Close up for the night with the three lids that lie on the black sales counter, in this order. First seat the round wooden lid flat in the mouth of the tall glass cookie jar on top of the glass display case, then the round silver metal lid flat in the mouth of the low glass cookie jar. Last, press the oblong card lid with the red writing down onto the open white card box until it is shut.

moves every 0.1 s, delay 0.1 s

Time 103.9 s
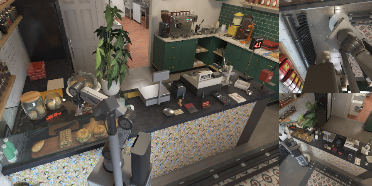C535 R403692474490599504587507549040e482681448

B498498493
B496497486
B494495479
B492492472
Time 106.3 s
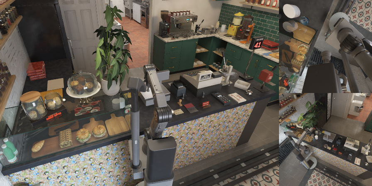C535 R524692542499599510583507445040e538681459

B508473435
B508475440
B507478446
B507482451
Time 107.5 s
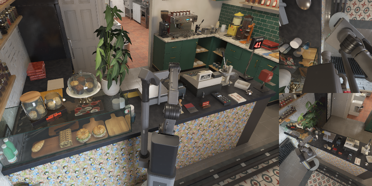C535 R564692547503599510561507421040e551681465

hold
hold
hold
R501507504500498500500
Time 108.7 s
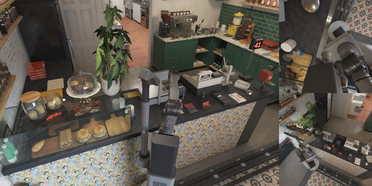C535 R568720566503599513582504443040e554678474

R506543527501487498500
R506543527502487498500
R506543527502487498500
R506544526501487498500
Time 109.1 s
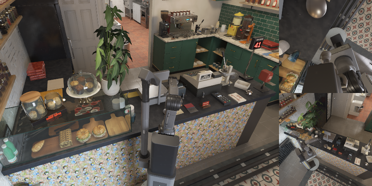C535 R571737577504599515591503458040e555676482

R506544526501488498500
R506544525502489498500
R506545524502490498500
R505545524
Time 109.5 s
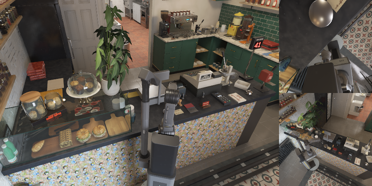C535 R574759589504598517597500477040e555675503

R505545524502499499500
R505546523503500499500
R505546521
R504543519502500500500
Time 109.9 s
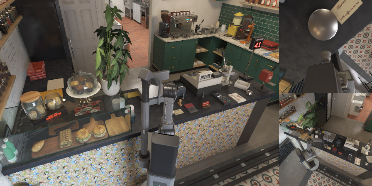C535 R576780599504598519598500478040e555679522

R503537516502500500500
R503528511502500499500
R502519507
R500510503501500500500
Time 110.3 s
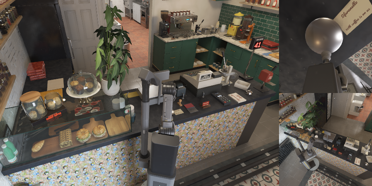C535 R577793605505598521598500478040e556684534

R500503501
hold
hold
R500505501500500500460
R500511502
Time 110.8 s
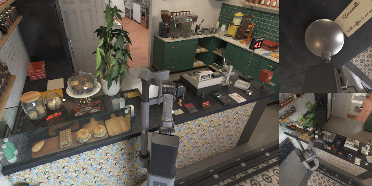C535 R577794605505597522598500478040e557685535

R500514503
R500515503
R501515503
R501514504
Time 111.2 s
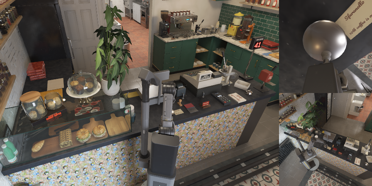C535 R577800606505597522598500478000e558688540

R500513504
R500512503
R501507502
hold
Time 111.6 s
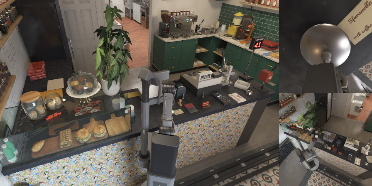C535 R577805608505597522598500478000e558690544

R500501499
hold
R500500499
R500492498
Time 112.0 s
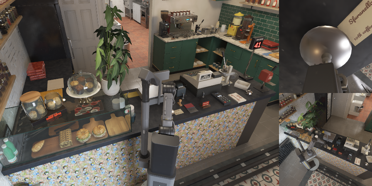C535 R577805608505598521598500478000e558690544

R499482496
R498470493
R498461489
R496454484
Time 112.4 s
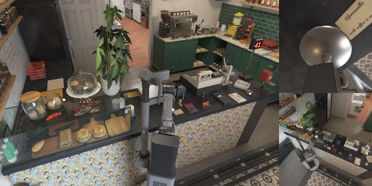C535 R577794605505597522598500479000e556684534

R495451479
R494451476
R495452474499500500500
R494453472498500500500
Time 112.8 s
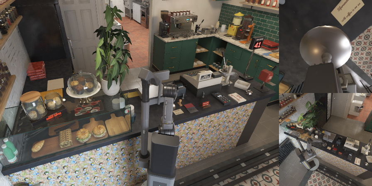C535 R575772595505598522598500478000e555677512

R494455471
R493456469499500501500
R493456468498500501500
R492456468
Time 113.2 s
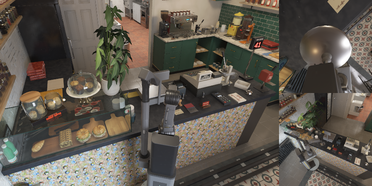C535 R572753581504598520598500478000e555675490

R492456468e504507455
R493456468499500500500
R494456468498500500500
R493457468
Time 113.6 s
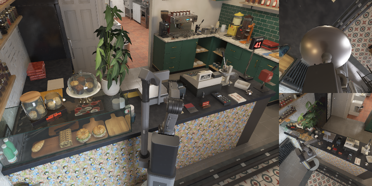C535 R569736568504598518598500478000e556678475

R492456468498500501500
R492456468
R492456468
R493456468499500500500
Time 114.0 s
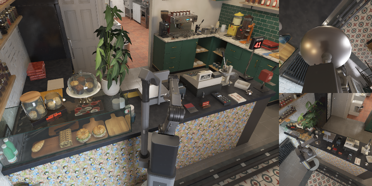C535 R566717554503599516598500478000e556683462

R493457468498500500500
R493460471
R493464474499499500500
R495472480
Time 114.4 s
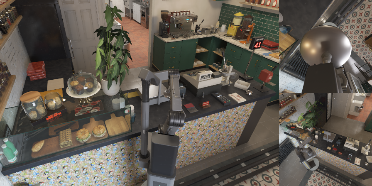C535 R563697539503599515598500479000e556687454

R497481487499500501500
R498490494
R499497498
hold
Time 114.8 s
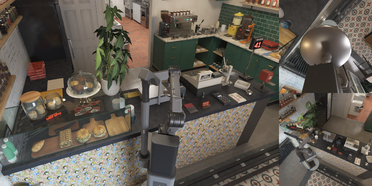C535 R562692535502599513598500479000e556687454

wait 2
B499502504
B497505512
B494509521
B492513529
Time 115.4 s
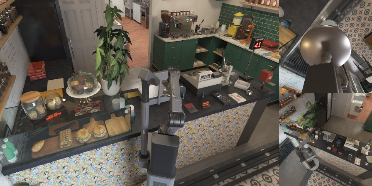C535 R559692535502599513598500481000e554687453

B490516537
B489520544
B488524551
B486528558
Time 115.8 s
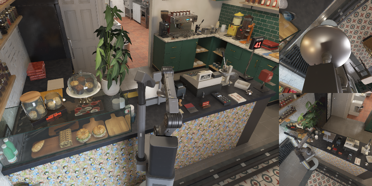C535 R544692533501599514600500493000e549687451

B485532564
B486536569
B487540573
B488543576
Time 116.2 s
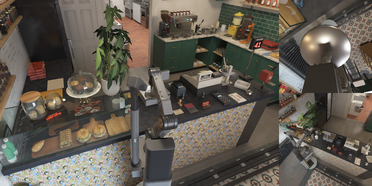C535 R518692527498599513599500513000e538687447

R500499499501500500500 B491546579
B494547580
R500500501 B496548581
B498548581
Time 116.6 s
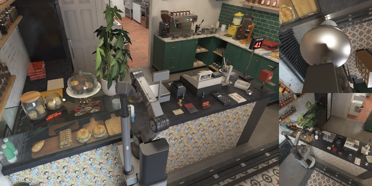C535 R485692517495599513593500536000e524687444

B502548581
B505546579
B507543576
B510540572
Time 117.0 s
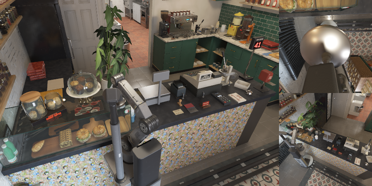C535 R458692504492599512583500556000e513687443

B511537567
B511533562
B511528557
B511524551
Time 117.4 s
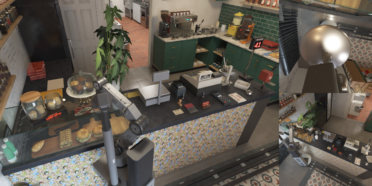C535 R433692491490599510570500572000e500687442

B509516543
B504506535
B499500528
B499499520
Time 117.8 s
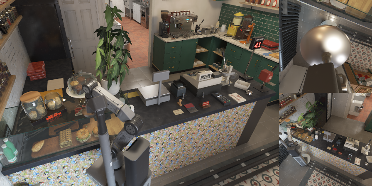C535 R420692482489599508558500581000e494687444

B500499511
hold
hold
hold
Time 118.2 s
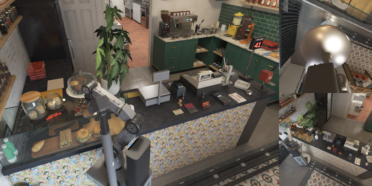C535 R420692481488599508556500583000e494687444

hold
R493500504501500501500
R485499509501500502500
R475499516502500503500
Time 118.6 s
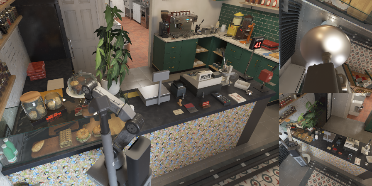C535 R419692481488599508556500583000e493687445

R467498521502500504500
R461498525503500504500
R457498528503499504500
R456498528503499505500
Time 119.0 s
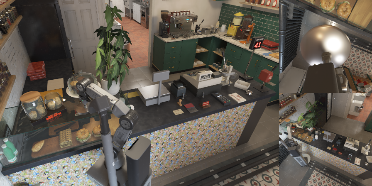C535 R405691490484598511556500583000e483681449

R456498528504500506500
R455498528504500506500
R455498528504500505500
R455499529503500505500
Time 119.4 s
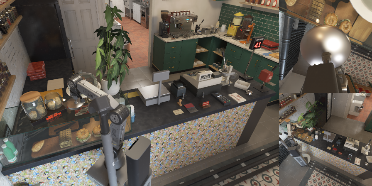C535 R386690502477596515555500583000e467676455

R456499528503499505500
R456499528504499505500
R455500528504500505500
R455502529502500504500
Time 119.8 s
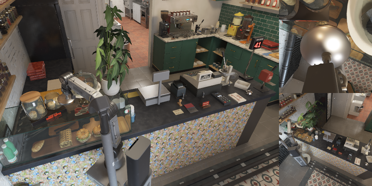C535 R363690516470593520555500584000e444676463

R456503529
R456503529501500501500
R457504528
R460504526
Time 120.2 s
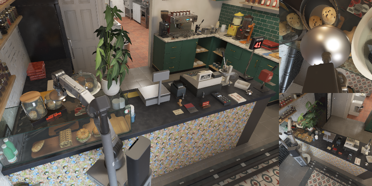C535 R344691529468593521554500584000e422683474

R464504523
R473503518
R482502512
R492500506
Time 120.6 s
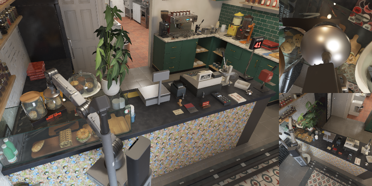C535 R330693538468593521554500584000e405696487

R497499501
hold
hold
R500502500499500499500
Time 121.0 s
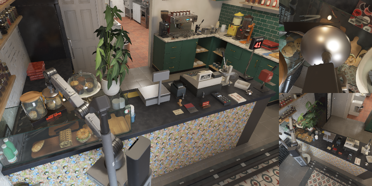C535 R329693538468592521554500584000e403699488

R501505500498500498500
R501507500498500498500
R502506499499500498500
R503504498499500498500
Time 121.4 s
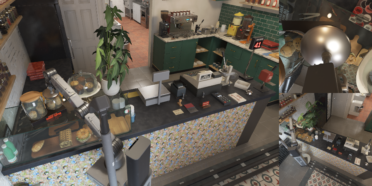C535 R329696538471594519554501584000e403699489

R503503498499500498500
R502503499
R501504500500500501500
R499505501501500502500
